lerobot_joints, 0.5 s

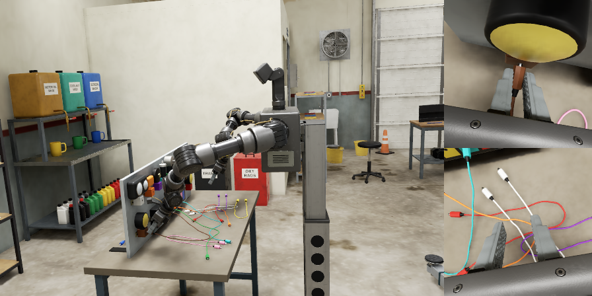R joints 94 52 -123 131 -55 -46 -20, 466 -319 986, 50 -1 -87, 0 -100 0, 33. L joints 82 27 -122 84 -30 -33 -43, 663 226 894, 59 -3 -81, -6 -100 0, 14. Torso joints 854. Base. Camera 23 1906 1584, 16 -97 -17, -99 -15 -5
{"right_j1.pos": 94.2, "right_j2.pos": 51.5, "right_j3.pos": -123.2, "right_j4.pos": 131.3, "right_j5.pos": -54.8, "right_j6.pos": -45.9, "right_j7.pos": -20.1, "right_grip.pos": 30, "left_j1.pos": 81.6, "left_j2.pos": 27.0, "left_j3.pos": -122.1, "left_j4.pos": 84.4, "left_j5.pos": -30.2, "left_j6.pos": -32.7, "left_j7.pos": -43.0, "left_grip.pos": 13, "t1.pos": 854.1, "forward.pos": 0.0, "left.pos": 0.0, "turn_left.pos": 0.0}

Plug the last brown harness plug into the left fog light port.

{"right_j1.pos": 94.2, "right_j2.pos": 51.6, "right_j3.pos": -123.2, "right_j4.pos": 131.2, "right_j5.pos": -54.7, "right_j6.pos": -45.9, "right_j7.pos": -20.3, "right_grip.pos": 30, "left_j1.pos": 81.6, "left_j2.pos": 27.1, "left_j3.pos": -121.9, "left_j4.pos": 84.0, "left_j5.pos": -29.6, "left_j6.pos": -32.4, "left_j7.pos": -43.3, "left_grip.pos": 7, "t1.pos": 854.4, "forward.pos": 0.3, "left.pos": 0.0, "turn_left.pos": 0.0}
